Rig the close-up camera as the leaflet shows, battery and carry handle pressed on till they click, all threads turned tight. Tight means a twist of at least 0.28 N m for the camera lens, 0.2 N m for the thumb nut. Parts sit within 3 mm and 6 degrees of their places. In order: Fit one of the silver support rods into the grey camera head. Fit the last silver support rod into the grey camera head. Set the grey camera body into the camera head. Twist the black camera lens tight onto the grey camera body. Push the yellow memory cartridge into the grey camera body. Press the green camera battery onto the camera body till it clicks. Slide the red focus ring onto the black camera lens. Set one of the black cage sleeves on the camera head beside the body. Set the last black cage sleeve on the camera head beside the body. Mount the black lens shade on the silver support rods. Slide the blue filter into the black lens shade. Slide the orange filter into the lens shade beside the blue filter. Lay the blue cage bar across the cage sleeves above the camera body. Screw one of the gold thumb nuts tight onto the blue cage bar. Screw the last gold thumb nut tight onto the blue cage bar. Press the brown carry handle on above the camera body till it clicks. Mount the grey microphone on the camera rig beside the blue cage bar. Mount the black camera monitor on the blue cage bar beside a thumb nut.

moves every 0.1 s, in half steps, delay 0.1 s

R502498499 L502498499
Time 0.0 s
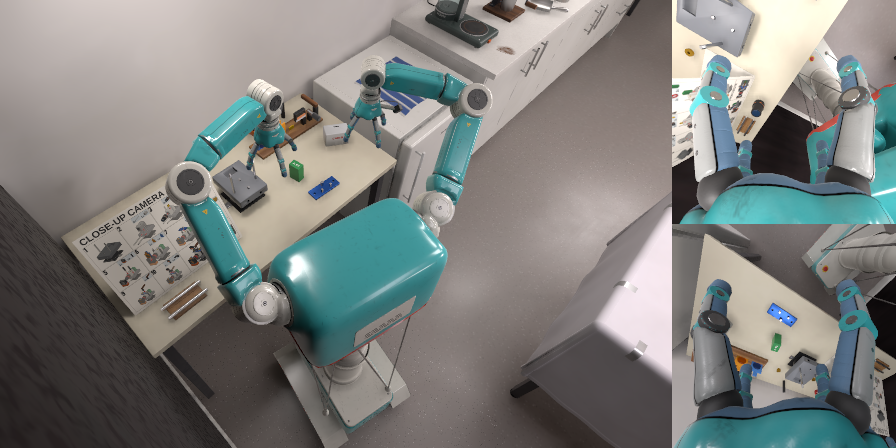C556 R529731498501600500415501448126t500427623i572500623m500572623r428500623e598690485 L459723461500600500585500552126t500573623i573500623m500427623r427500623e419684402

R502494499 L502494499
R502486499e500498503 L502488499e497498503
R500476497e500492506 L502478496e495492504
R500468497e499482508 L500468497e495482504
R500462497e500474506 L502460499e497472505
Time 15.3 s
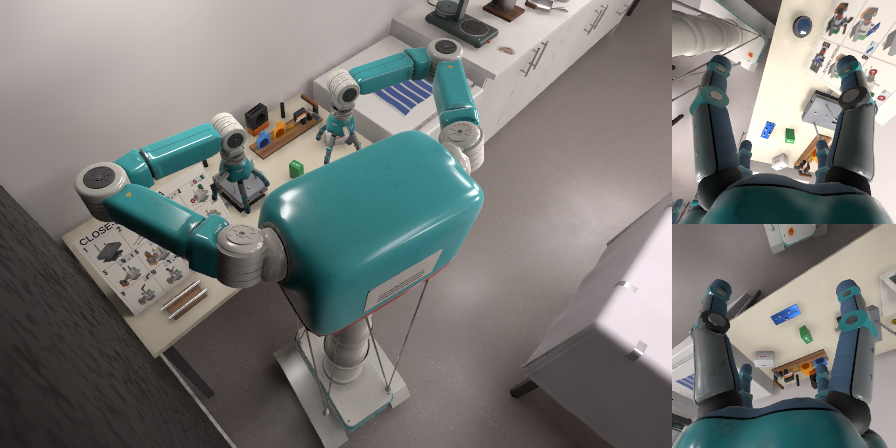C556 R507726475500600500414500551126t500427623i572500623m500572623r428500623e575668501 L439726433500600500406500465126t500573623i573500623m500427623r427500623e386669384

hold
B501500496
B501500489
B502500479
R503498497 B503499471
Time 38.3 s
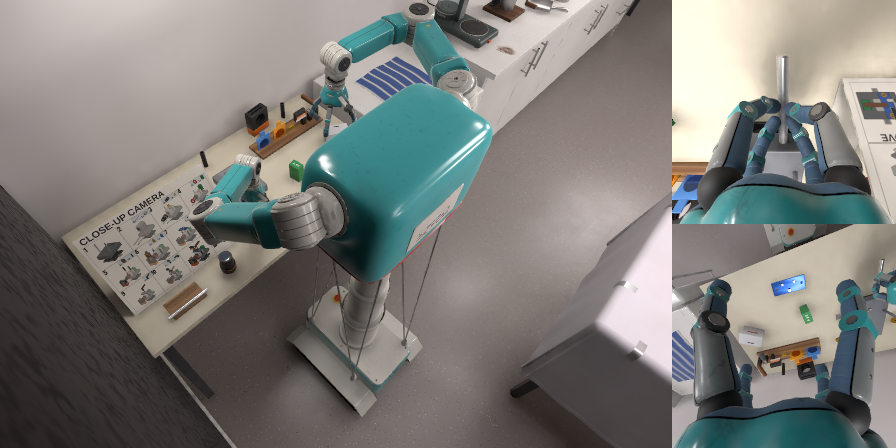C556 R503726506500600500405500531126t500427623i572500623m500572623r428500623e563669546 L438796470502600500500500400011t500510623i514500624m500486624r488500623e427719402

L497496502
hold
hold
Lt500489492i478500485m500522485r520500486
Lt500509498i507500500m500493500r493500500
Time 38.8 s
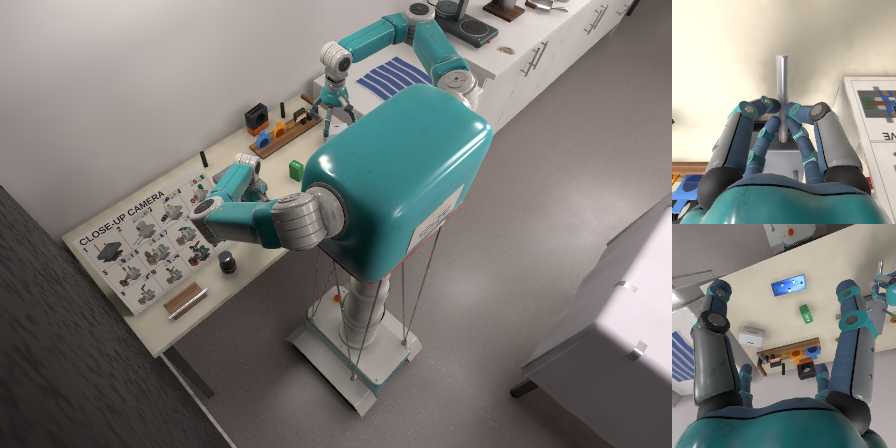C556 R503726506500600500405500531126t500427623i572500623m500572623r428500623e563669546 L438796470502600500500500400010t500510623i514500624m500486624r488500623e427719402

hold
Lt500509497i507500499m500493499r493500499
Lt500510501i508500500m500492500r492500500
Lt500506502i505500500m500495500r493500500
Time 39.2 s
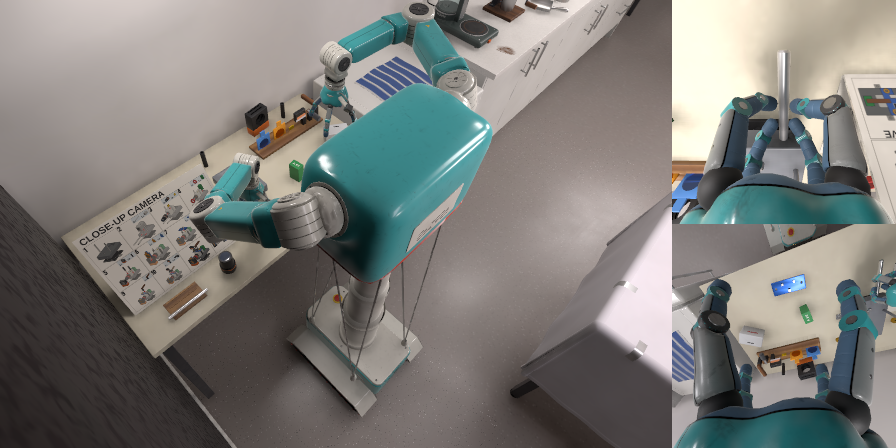C556 R503726506500600500405500531126t500427623i572500623m500572623r428500623e563669546 L437796470502600501500501400025t500519620i520500623m500480623r482500622e427718402

Lt500503503i503500501m500497501r496500501
Lt500500502
hold
Li499500500m500501500
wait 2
E509500
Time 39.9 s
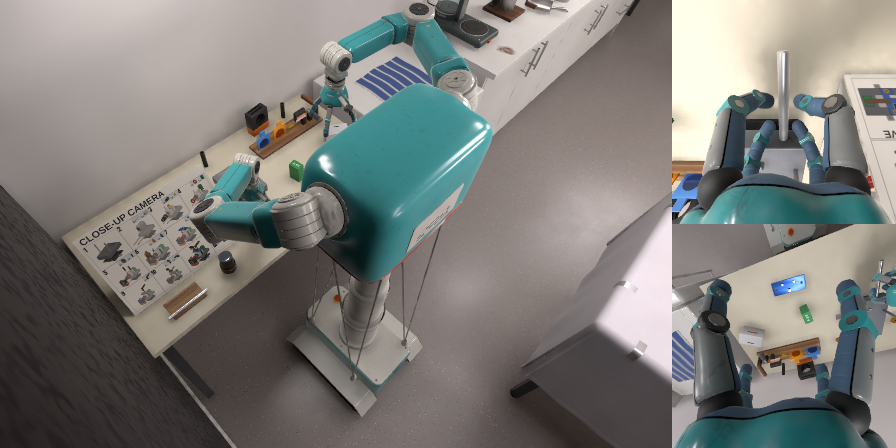C556 R503726506500600500405500531126t500427623i572500623m500572623r428500623e563669546 L437796470501600501500501400033t500523623i523500623m500477623r477500623e427718402

E533499
E564499
E589498
E595498
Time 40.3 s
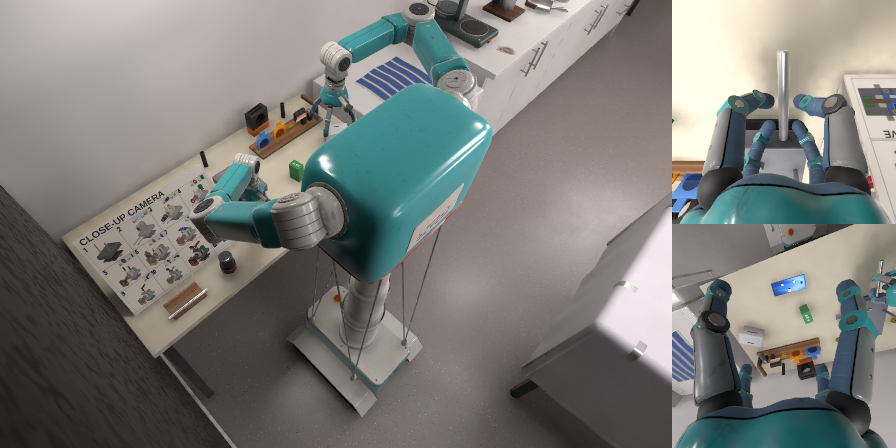C556 R503726506500600500405500531126t500427623i572500623m500572623r428500623e563669546 L437796470501600501500501400033t500523623i523500623m500477623r477500623e427718402

E580499
E550499
hold
hold
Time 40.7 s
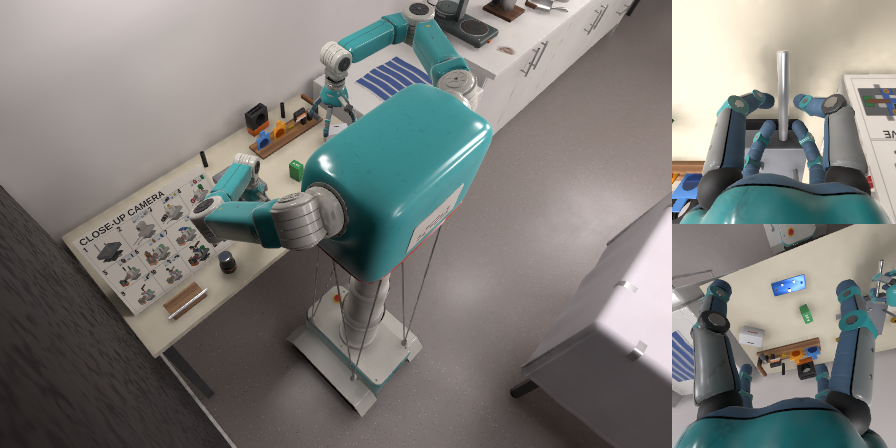C556 R503726506500600500405500531126t500427623i572500623m500572623r428500623e563669546 L437796470501600501500501400033t500523623i523500623m500477623r477500623e427718402

hold
hold
hold
hold
L500474500t500505500i505500500m500495500r495500500
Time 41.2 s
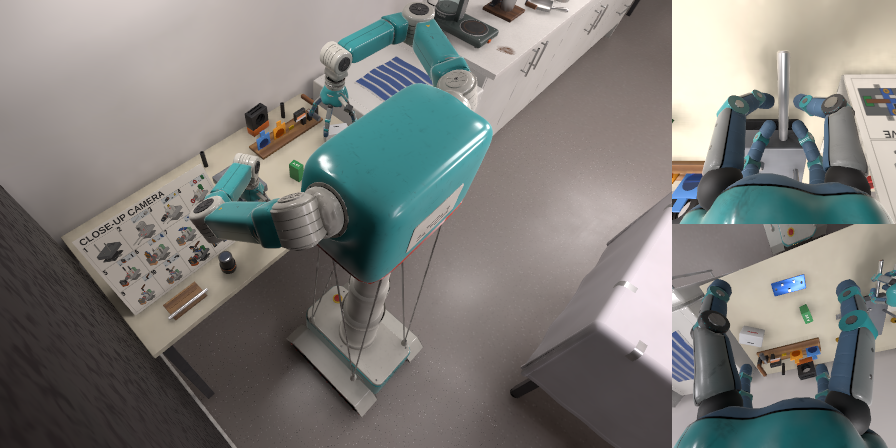C556 R503726506500600500405500531126t500427623i572500623m500572623r428500623e563669546 L437796470501600501500501400033t500523623i523500623m500477623r477500623e427718402

L497450494500498500500
L486442472500488500500i504500500m500496500
L472450443500476500500t500501500
L459464419500464500500e459482419
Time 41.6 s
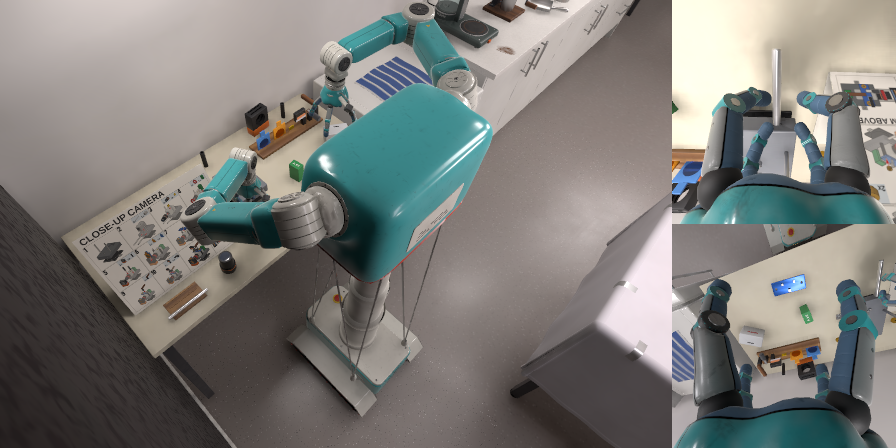C556 R503726506500600500405500531126t500427623i572500623m500572623r428500623e563669546 L435787466501600501506501400042t500528623i527500623m500473623r472500623e423715399

L451478406500456500500e463484406
L448488400500450500500
L446494398498444500500
L446498398498440500500
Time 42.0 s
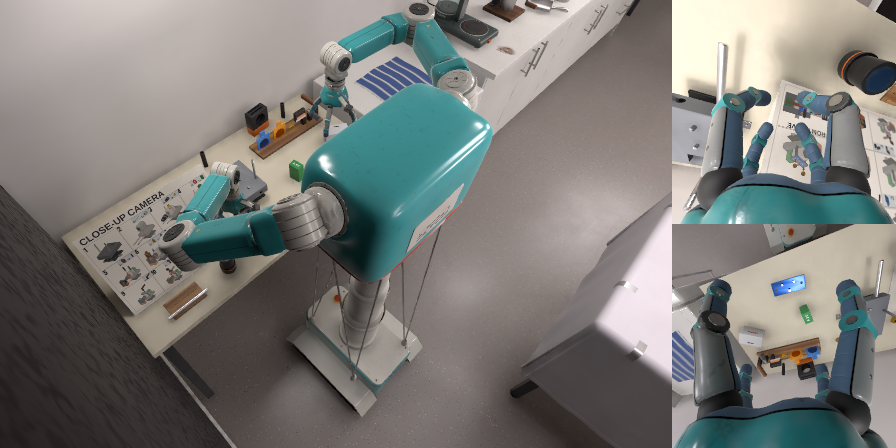C556 R503726506500600500405500531126t500427623i572500623m500572623r428500623e563669546 L424783447501600501539501408042t500528623i528500623m500472623r472500623e415712379

L446502398500436500500
L446504398500436500500
L448504400500436500500
L448506400500436500500
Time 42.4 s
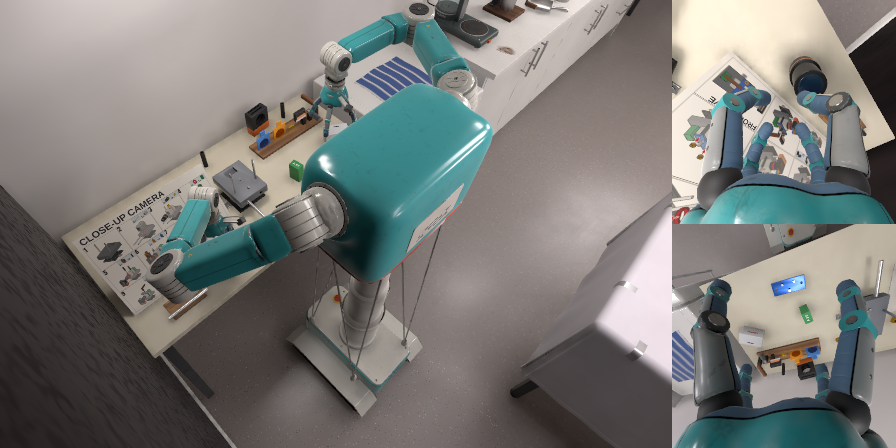C556 R503726506500600500405500531126t500427623i572500623m500572623r428500623e563669546 L412784425501600501576500435042t500528623i528500623m500472623r472500623e415709358

L446508400500440500500
L446512400500444500500
L447516402500448500500e512472442
L449526404498452500500e514478452
